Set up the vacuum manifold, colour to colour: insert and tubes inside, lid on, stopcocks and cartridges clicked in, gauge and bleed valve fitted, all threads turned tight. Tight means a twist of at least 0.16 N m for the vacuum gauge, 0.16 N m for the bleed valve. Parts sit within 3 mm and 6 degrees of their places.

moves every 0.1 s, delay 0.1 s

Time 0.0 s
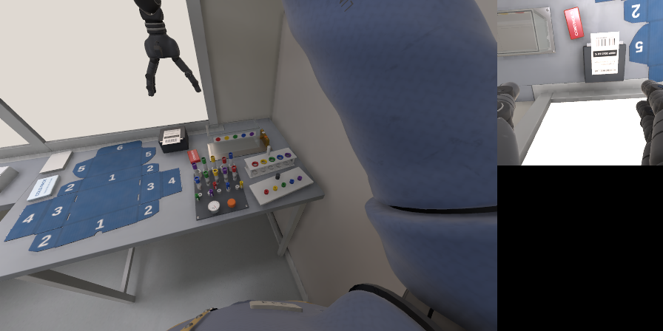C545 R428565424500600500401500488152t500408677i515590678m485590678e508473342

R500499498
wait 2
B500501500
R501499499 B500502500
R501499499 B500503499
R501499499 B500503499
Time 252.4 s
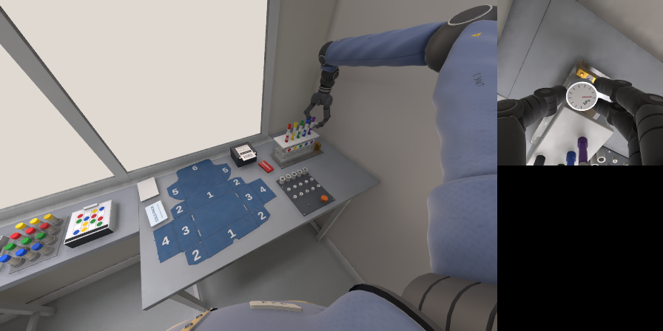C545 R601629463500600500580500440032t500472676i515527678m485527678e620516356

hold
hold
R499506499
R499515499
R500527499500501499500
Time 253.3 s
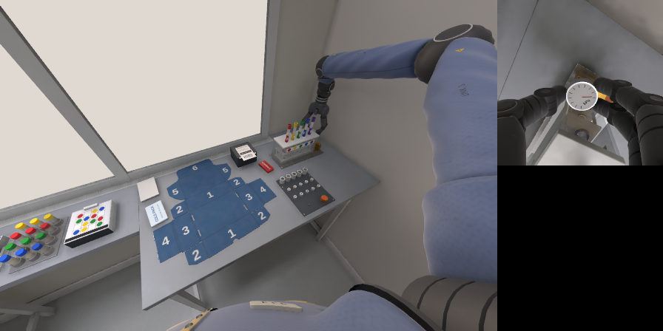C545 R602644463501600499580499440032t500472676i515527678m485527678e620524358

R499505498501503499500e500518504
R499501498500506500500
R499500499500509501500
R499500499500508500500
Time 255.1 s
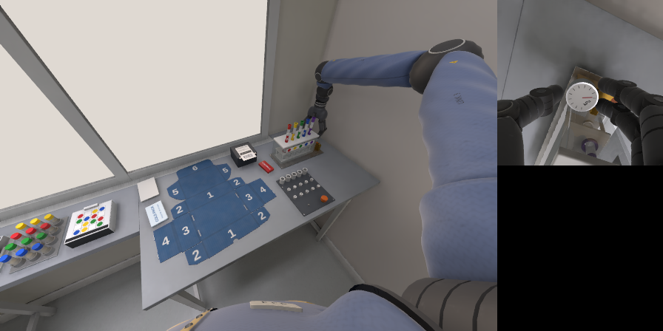C545 R602648463501600500571499429043t500467677i515533679m485532678e621530359

R500497490506507495500
R500495484509503491500
R505494491507500492500
R512496503503500497500
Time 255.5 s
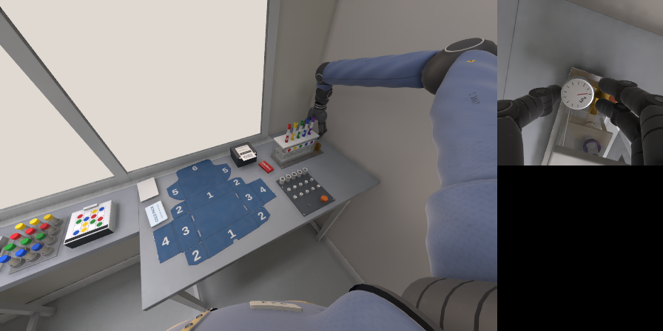C545 R602648460507599507564501423046t500464677i515533679m485532678e628528354

R518498507t500505499
R523499502t500506499
R522499492t500507499
R519498487t500508498
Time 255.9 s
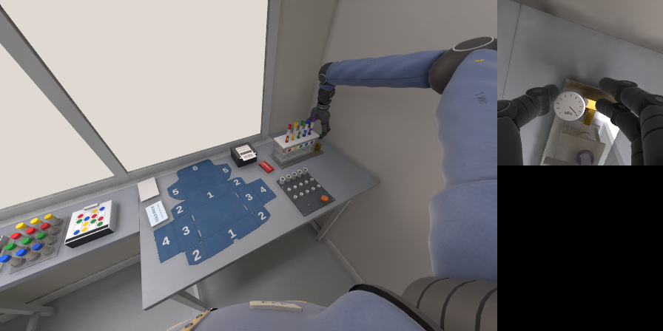C545 R608648462510599510564501424049t500461677i515533679m485532678e630529353

R512498496t500509498
R502498510t500510498
R483498523
R468499525t500499500
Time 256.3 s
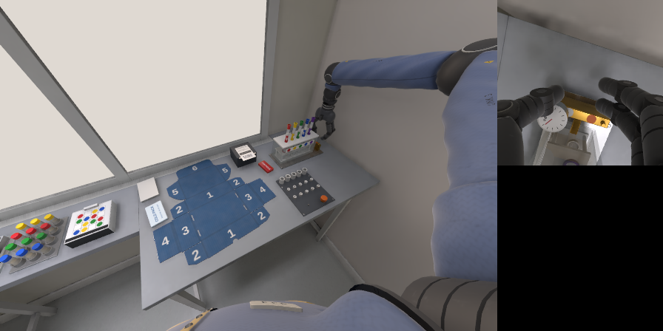C545 R613647462510599510564501423041t500469676i515533679m485532678e631529353

R468499509t500496501i500499500
R477498489
R482498480
R484497481m500493499
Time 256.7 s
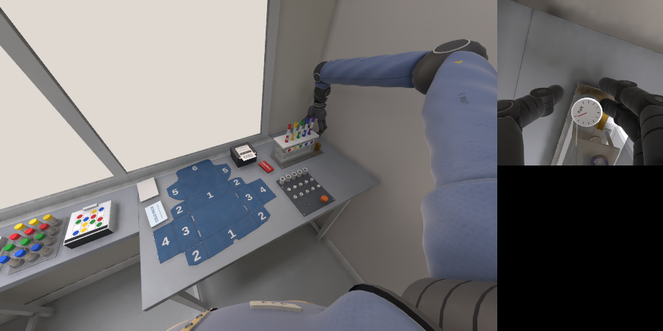C545 R604648466511599509565500424046t500467676i515533679m485538679e624530357

R495498483m500494499
R507499485i500499499m500498500e510499494
R515499495m500501500
R516498505
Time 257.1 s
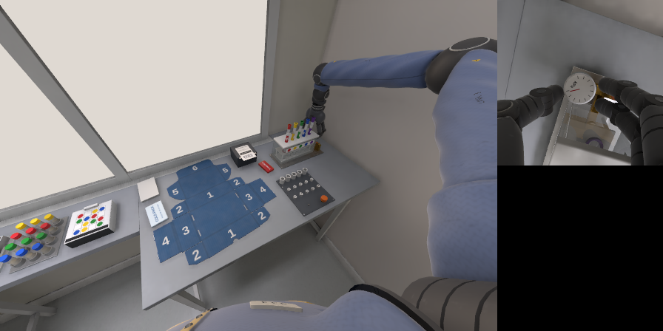C545 R601648460510599510564501424043t500466677i515533678m485531678e629528354

R520499506
R522499500
R522498491t500505499
R519498487t500507499
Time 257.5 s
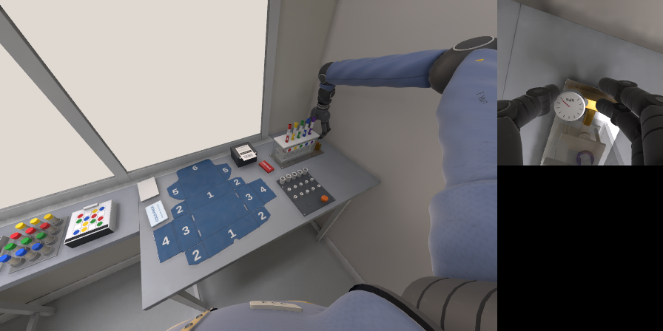C545 R608647462510599510564501424049t500461677i515532678m485533678e630528353

R512499496t500510498
R502499510t500510498
R484499523t500507498
R469499525t500499500
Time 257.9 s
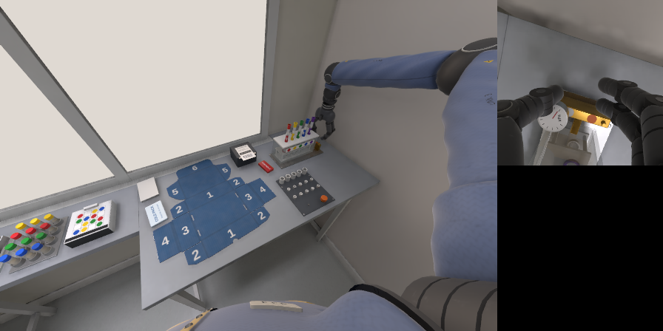C545 R613647462510599510564501423042t500468676i515533678m485533678e631529353

R468499509t500497501
R477498489t500496501
R482497480
R484498481m500494499
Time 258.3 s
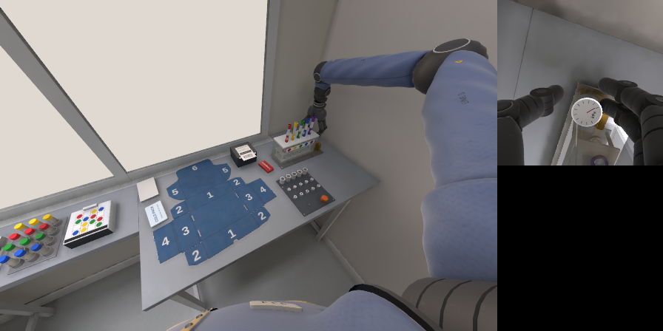C545 R604648466510599509565500424046t500467676i515533678m485538679e624529357

R495498483m500494499
R507499485m500498500
R515498495
R517498505m500501500
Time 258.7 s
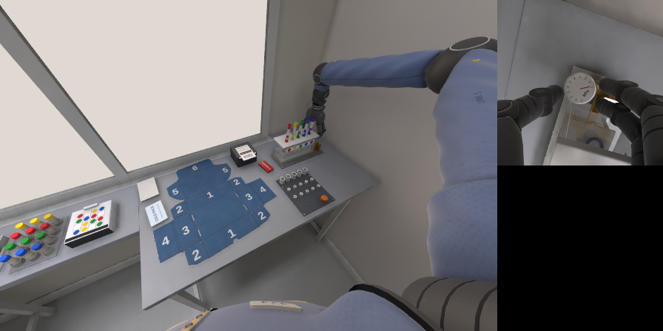C545 R601648460510599510564501424044t500466676i515533678m485531678e629529354

R520499506m500501500
R522499501t500504499e501503500
R522498492t500505499
R519498487t500507499
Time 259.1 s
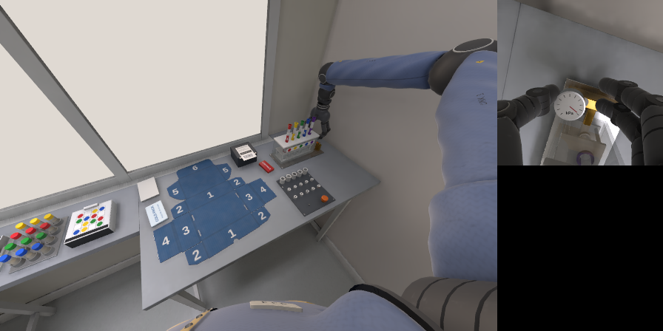C545 R608648462510599510565501424049t500461677i515533678m485532678e630529353

R512499496t500510499
R503499510
R484498522t500507499
R469499526t500499500
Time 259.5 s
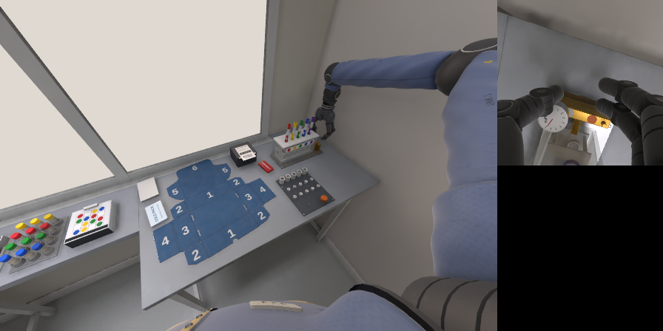C545 R613648462510599510564501423042t500468676i515533678m485532678e631529353

R475499517t500497500
R490499505
Rt500498500m500497500
Rm500496500
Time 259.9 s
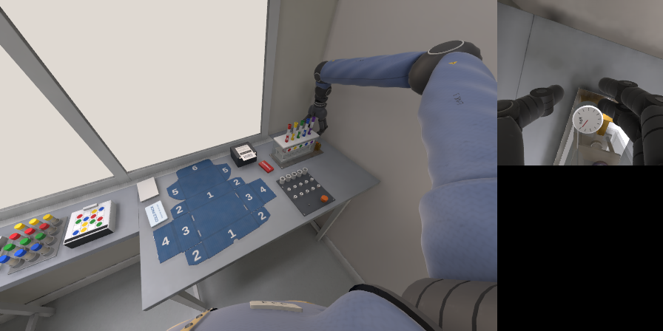C545 R606648469510599509564500424045t500467676i515533678m485536678e622531358

R498498497m500496500
R491498491m500496499
R484498484m500495499
R481498481m500493499
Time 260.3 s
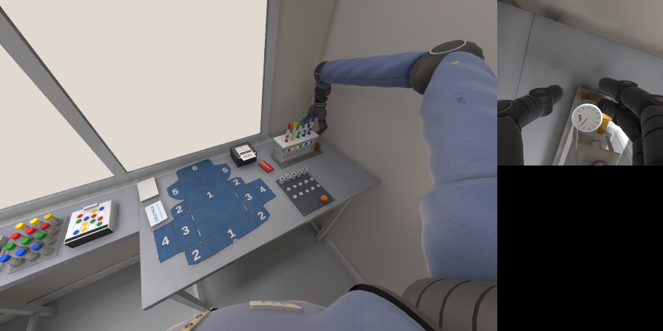C545 R605648468510599510565501424046t500466676i515533678m485536679e622530358

R483498482m500491499
R494498483m500491498
R507498484m500496499
R515498494i500498500m500502500
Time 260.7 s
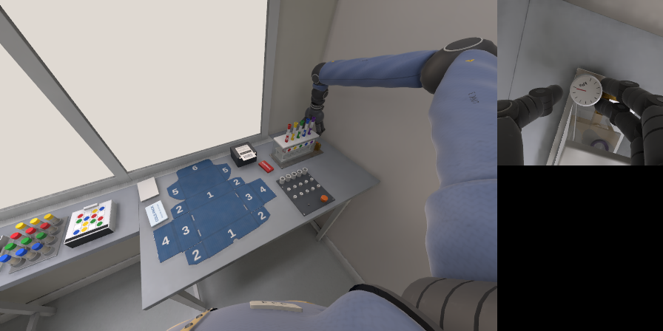C545 R600648462510599510565501424044t500466676i515534678m485530678e627529355

R517498505m500504501
R520499506e495503504
R522499500t500504500
R521498492t500506499
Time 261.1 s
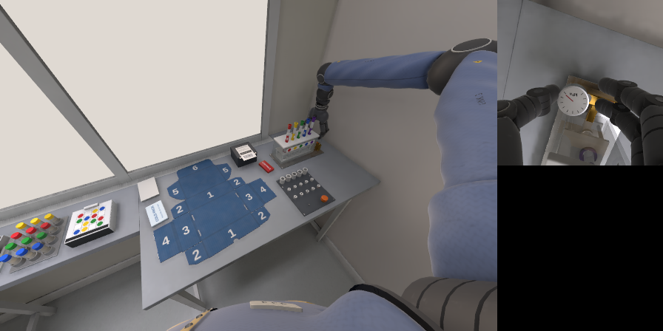C545 R606648462510599510565501424048t500462677i515533678m485532678e629529354

R518499487
R512499496t500510498
R503498510t500510498
R484498522t500506499
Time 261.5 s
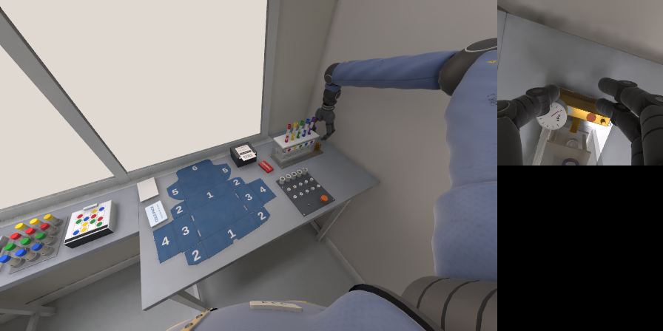C545 R613648460510599510564501423045t500465677i515533678m485532678e633529351

R468499525t500499501
R467499509t500497501
R476499490t500497501
R482498480t500498500
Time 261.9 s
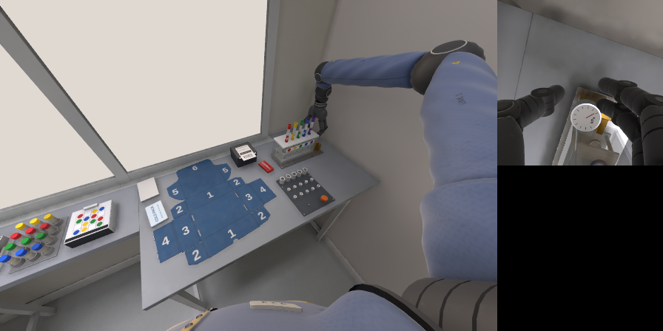C545 R605648468510599509564500423044t500468676i515532678m485537679e623530358

R485498481m500493499
R495498483m500494499
R507499485m500498500
R515498494
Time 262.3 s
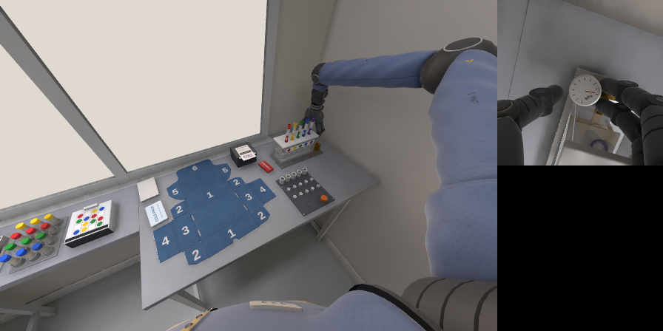C545 R599648462510599510565501424044t500466677i515534678m485532678e627529355

R517498504m500501500
R520499506
R522499501t500504499
R522498492t500505499
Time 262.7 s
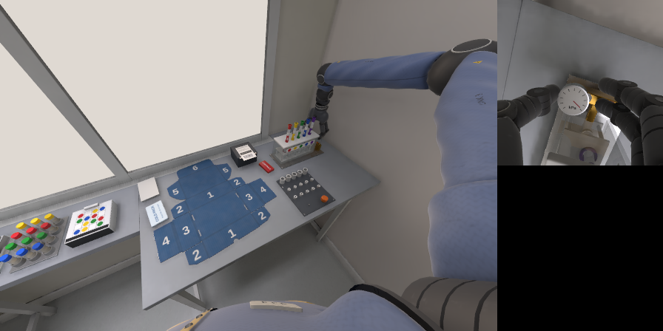C545 R606648462510599510565501424048t500462677i515533678m485532678e630530354

R519498487t500507499
R512498496t500510499
R503498510t500510499e482503512
R484498522t500507499e465506523
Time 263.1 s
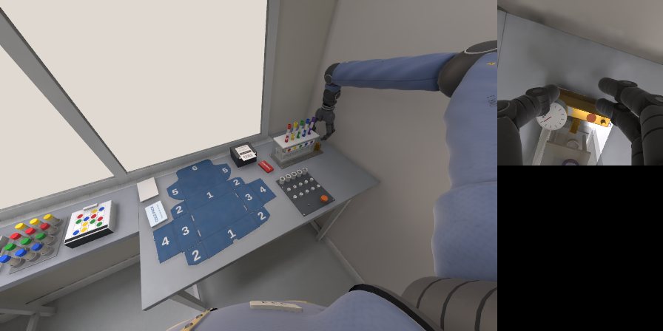C545 R613648460510599510564501423046t500464677i515533678m485532678e633530351

R468498525t500499500
R467499509t500497500
R476499490t500496500
R482498480
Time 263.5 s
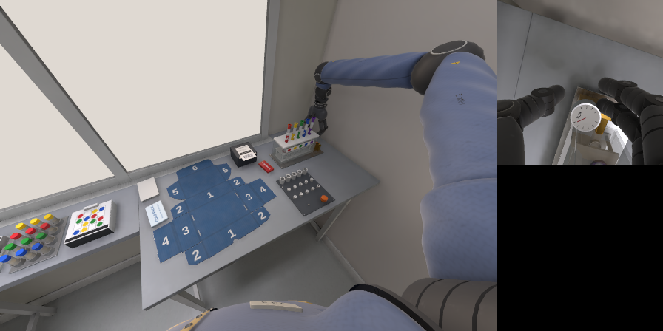C545 R605648468510599509564500423044t500468676i515533678m485537678e623530358

R485498482500500501500m500493499
R495499492495500506500m500494499
R506500500491500510500m500498500
R507500502493500508500
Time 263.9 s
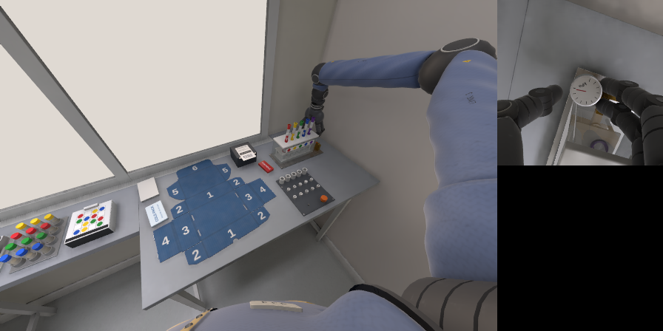C545 R599648463507599507565501424045t500466676i515535679m485532678e625530357

R503499500497500504500m500501500
Rm500501500
R500496497
hold
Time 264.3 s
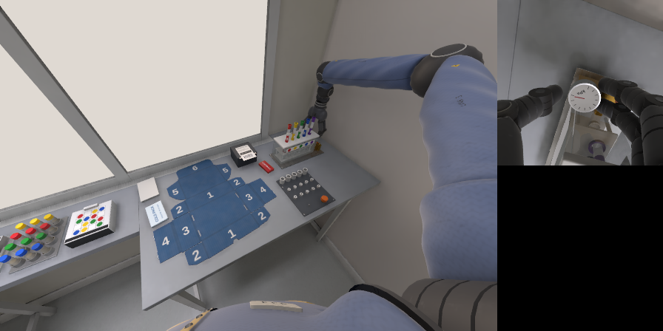C545 R602649463499600501565501424044t500466676i515533678m485532678e623532358

hold
R499499490505500494500
R501498484509500489500
R506496490508500491500
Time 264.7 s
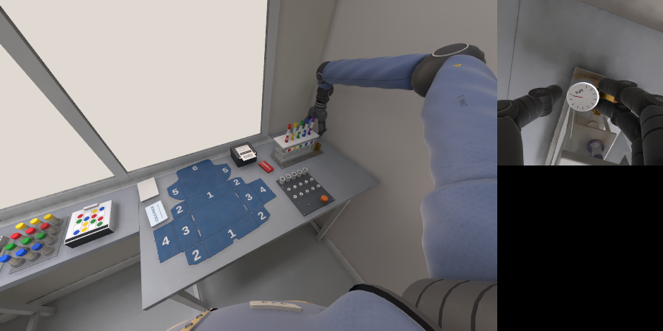C545 R602649462502600503565501424044t500466676i515533678m485532678e625531356

R512497503t500502500
R518498506t500505500
R522499501t500506499
R522499492t500507499
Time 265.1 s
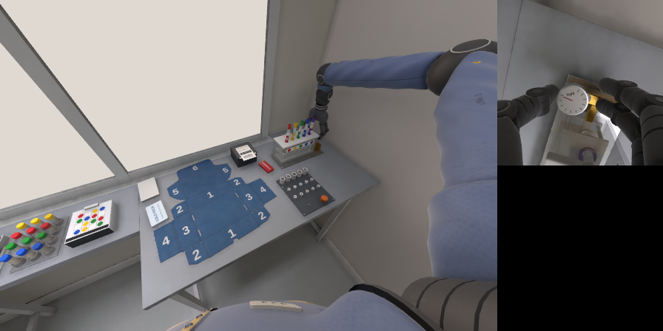C545 R606648462510599510565501424049t500461677i515533678m485533678e630530354

R520499487t500509499
R513499496t500510498
R502499510t500511498
R483498522t500506499
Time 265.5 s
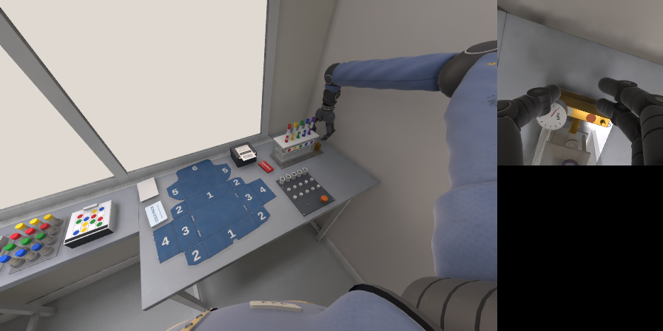C545 R613648460510599510564501423045t500466677i515533678m485533678e633530351

R468498525t500498500e457506526
R467499509t500495501
R477498490
R483497480
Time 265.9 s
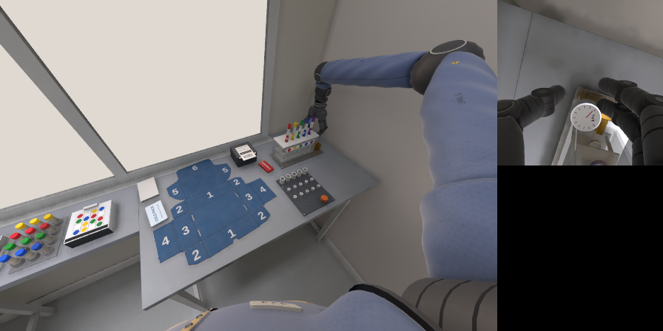C545 R605648468511599509565500424044t500468676i515533678m485537679e622530358

R485497481m500493499
R494498483m500494499
R507499485m500498500
R515499495
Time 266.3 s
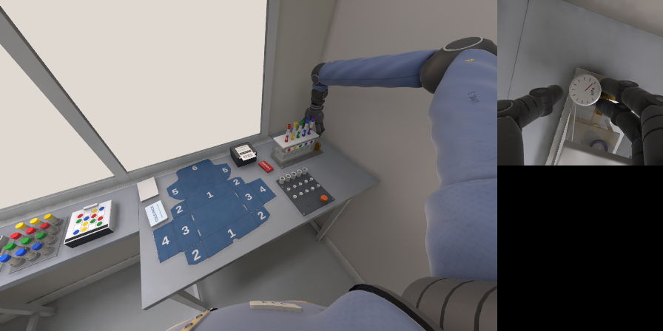C545 R599648462511599510565501424044t500466677i515534678m485532678e627529356

R517498505m500501500
R520499506
R522499500t500504499
R522498491t500505499
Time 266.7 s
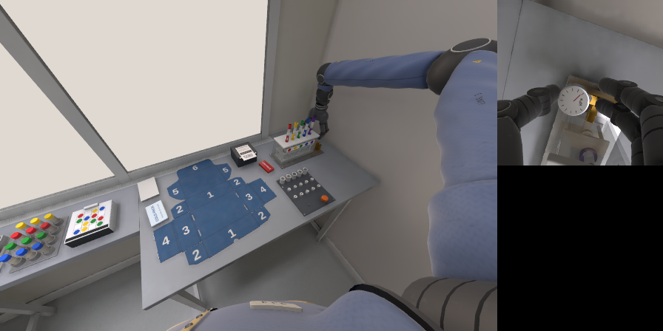C545 R606648462510599510565501424048t500462677i515533678m485532678e629529354

R519497487t500507499
R513497497t500509498
R504498510t500513498
R485499522t500511498
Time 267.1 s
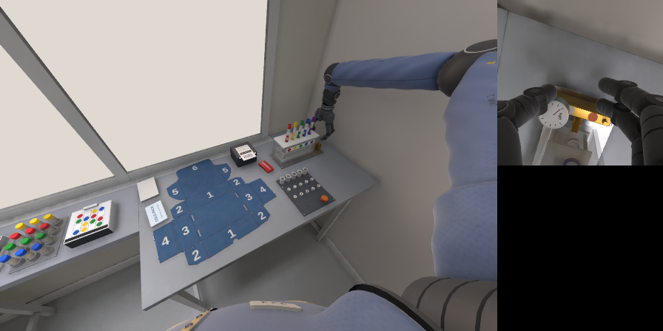C545 R613648460510599510564501423049t500462677i515533678m485532678e633529351

R469499524t500501500
R467499509t500497501
R476498490t500495501
R482497481e505497497
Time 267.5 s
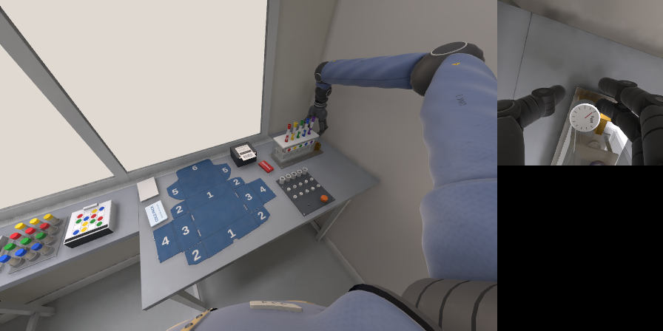C545 R605648468511599509565500424043t500469676i515533678m485536678e623531358

R484497482500498501500m500494499
R495499491494487505500m500494499
R505500499489475509500m500498500
R506500501491468507500
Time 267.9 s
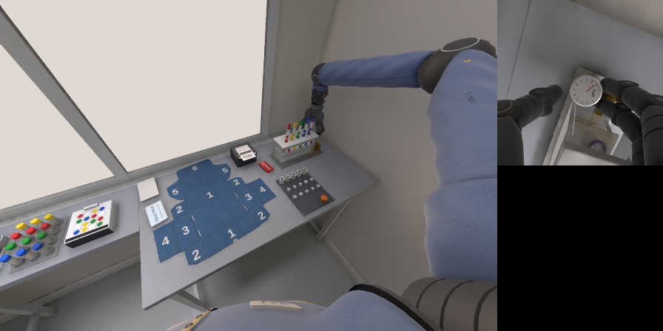C545 R599648463507599507570500429045t500466677i515535679m485532678e625529357

R502499499497469503500m500501500
R500497497500480500500
hold
hold
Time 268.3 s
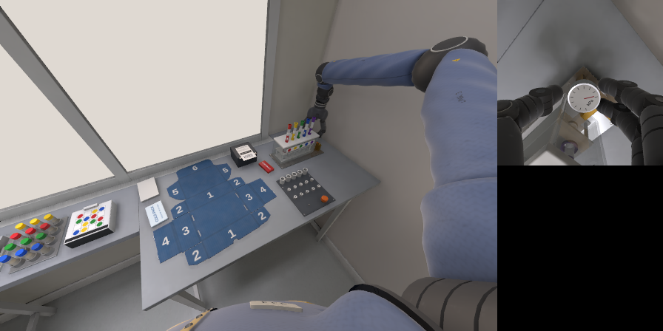C545 R601649463500600500592500462044t500466677i515533678m485532678e622529358

hold
hold
hold
Rt500505500i500495500m500496500
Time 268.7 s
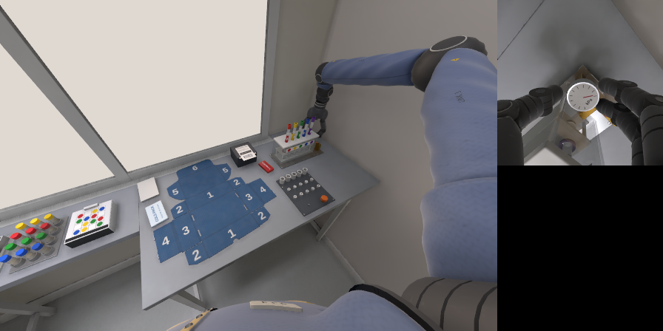C545 R601649463500600500593500463044t500466677i515533678m485532678e621529358

hold
Rt500505500i500495500m500496500
Rt500505500i500499500m500496500
Rt500505500m500501500
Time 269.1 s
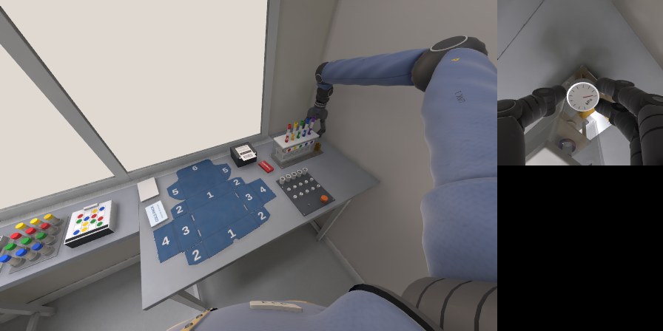C545 R601649463500600500593500462036t500471677i515529678m485530678e621528358

Rt500502500m500501500
Rt500509497i500491498m500492498
Rt500518493i500483495m500483495
Rt500519492i500482494m500482495
Rt500517493i500484495m500485496
R499498499500505500500t500518493
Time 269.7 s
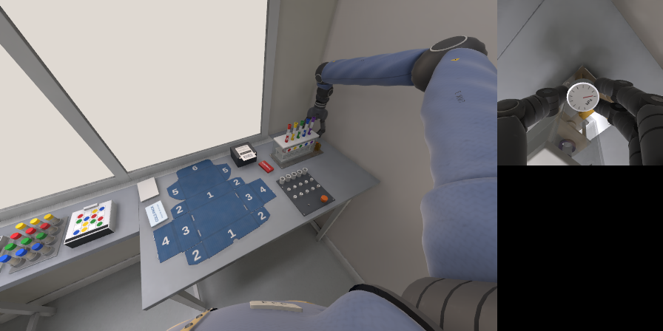C545 R601649463500600500593500462030t500475676i515527678m485528678e621529358

R499498499500513500500m500485496
R499498499500520500500t500519493i500483495m500484495
R500498499500523500500t500521491i500481494m500481494
R500498499500523501500t500524490i500479493m500479493
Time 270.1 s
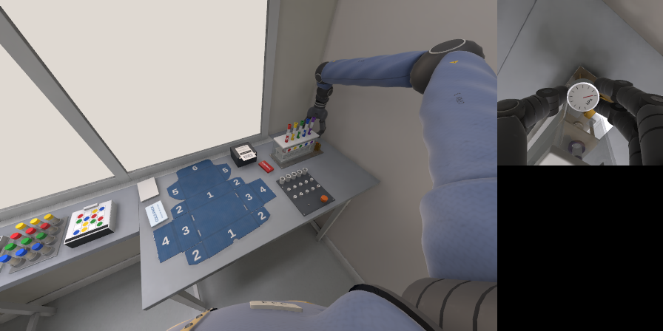C545 R601649463500600500583500444030t500475676i515527678m485528678e622530358

R500498499500523501500t500525489i500478493
R500498499500523500500m500479493
R500498499500523500500
R499498498500524500500
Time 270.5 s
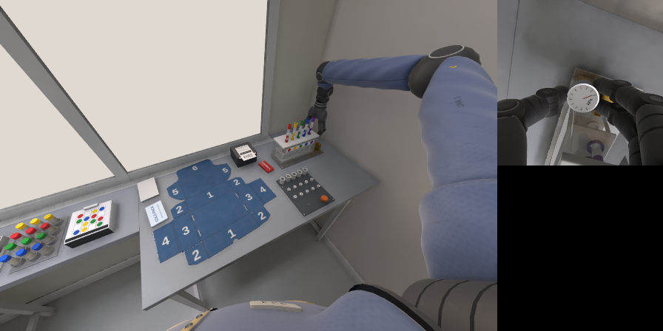C545 R602649463500600500562500421029t500475676i515525678m485528678e622533358

R498498497500524500500i500482494m500477493
R497498497500519500500
R496498497500511501500t500526489i500486494m500476492
hold
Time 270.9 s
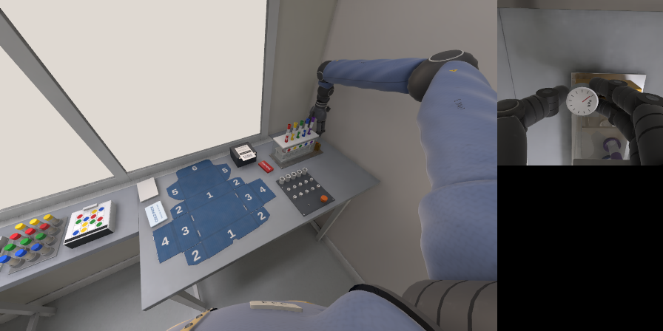C545 R602649463500600500538500408027t500475676i515520677m485529678e623535358

Ri500489495
R494497497
Rt500513496i500494498m500487497
Rt500499500i500499500m500499500
Rt500498500i500501500m500501500
Rt500498500i500502500m500502500
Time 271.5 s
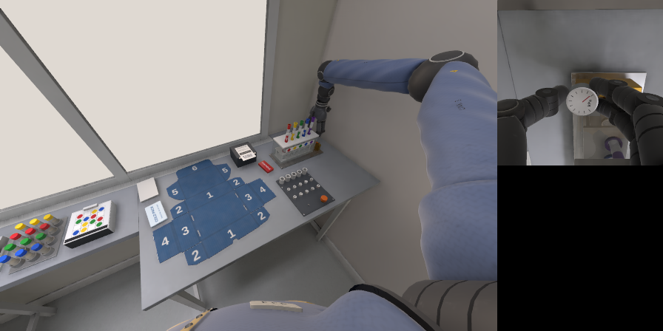C545 R603649463500600500537500407030t500473676i515521677m485530678e623535358

hold
hold
R496494498i500498499m500499500
R497487498m500497500e493495503
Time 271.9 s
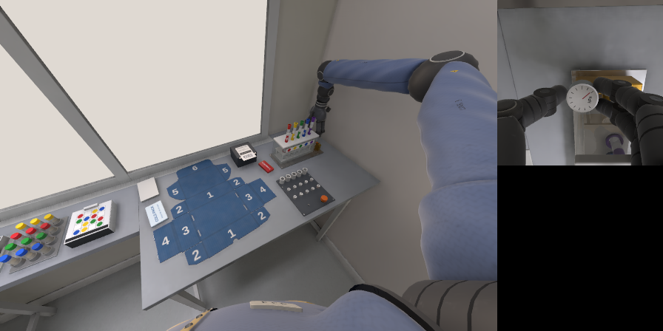C545 R602649463500600500536500407035t500472676i515526678m485532678e624536358

R497474498t500501499i500495498
R497459498i500494498
R498449495t500500499i500498499e493473498
R499444492500499499500t500498501i500504501e494466495
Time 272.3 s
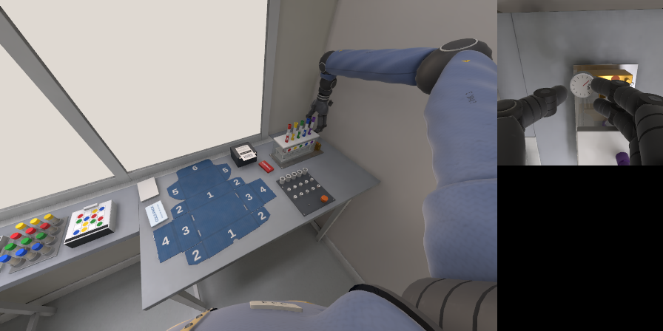C545 R602637463499600501536501407031t500473675i515522677m485529678e624530357

R498442486i500506501e499466491
R497444480500498500500e506469487
R496450471e510465482
R496458462499498500500e517469477
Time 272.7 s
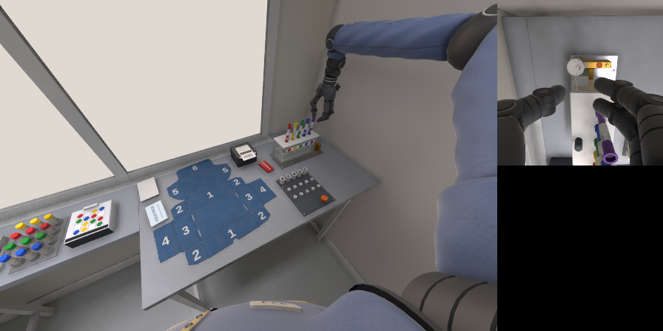C545 R601614457500600502537502407035t500471676i515527678m485529678e627514351

R494468454499497500500e522473473
R494481447499496500500e527478470
R493492442499496500500e531488469
R493502441499496500500e534501471
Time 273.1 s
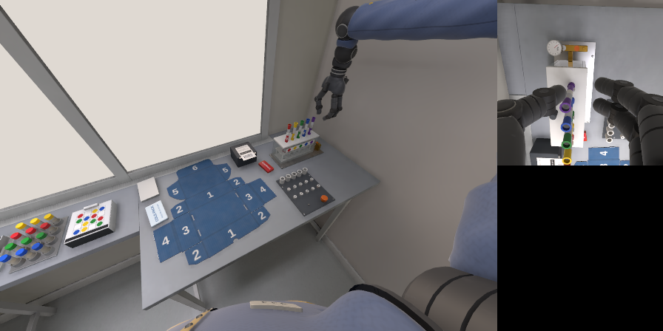C545 R598603438500600502541502409035t500471677i515528678m485529678e638501338

R493510442499496500500e533509474
R493516443498496500500e531512476
R493520445498497501500e529516478
R493523446499497501500t500499500e528519479
